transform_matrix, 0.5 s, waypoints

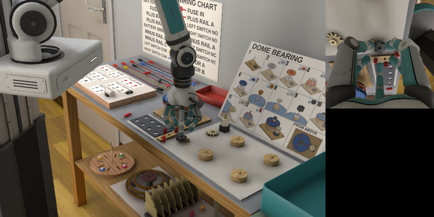R 427 238 58, 0 0 -100, -99 10 0, 49, tips 0 -34 147, 30 -10 147, 18 26 147, -18 26 147, -30 -10 147. Base. Camera 686 -938 682, -24 87 -42, 96 27 0
matrix: -0.103 -0.995 0.003 0.427 -0.995 0.103 -0.001 0.238 0.000 -0.003 -1.000 0.058; gripper: 0.049; thumb: 0.000 -0.034 0.147; index: 0.030 -0.010 0.147; middle: 0.018 0.026 0.147; ring: -0.018 0.026 0.147; little: -0.030 -0.010 0.147
base: 0.000 0.000 0.000

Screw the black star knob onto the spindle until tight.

matrix: -0.205 -0.979 0.002 0.427 -0.979 0.205 -0.002 0.239 0.002 -0.002 -1.000 0.021; gripper: 0.040; thumb: 0.000 -0.029 0.147; index: 0.026 -0.008 0.147; middle: 0.016 0.022 0.147; ring: -0.016 0.022 0.147; little: -0.026 -0.009 0.147
